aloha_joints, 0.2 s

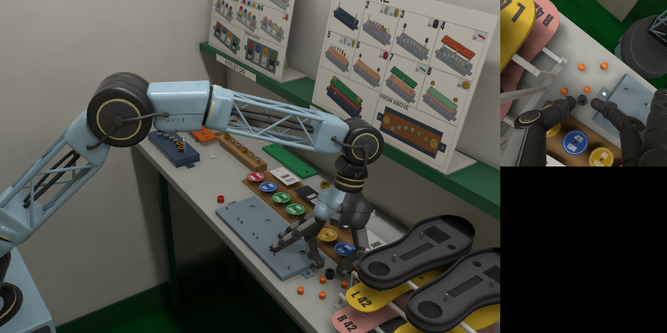R joints 26 41 -5 65 -8 84 -149, 702 -419 37, -25 -8 -96, -50 87 6, 26, tips 0 -26 176, 30 121 160, 0 23 178, -30 125 157. Torso joints 257. Base. Camera 68 -1015 783, 50 70 -51, 81 -58 -1
[0.456, 0.719, -0.095, 1.143, -0.139, 1.463, -2.605, 0.17, 0.000, -0.026, 0.176, 0.030, 0.121, 0.160, 0.000, 0.023, 0.178, -0.030, 0.125, 0.157, 0.257, 0.000, 0.000, 0.000]

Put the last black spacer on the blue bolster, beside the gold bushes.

[0.456, 0.722, -0.094, 1.154, -0.139, 1.448, -2.603, 0.17, 0.000, -0.025, 0.175, 0.030, 0.124, 0.158, 0.000, 0.024, 0.178, -0.030, 0.125, 0.156, 0.257, 0.000, 0.000, 0.000]
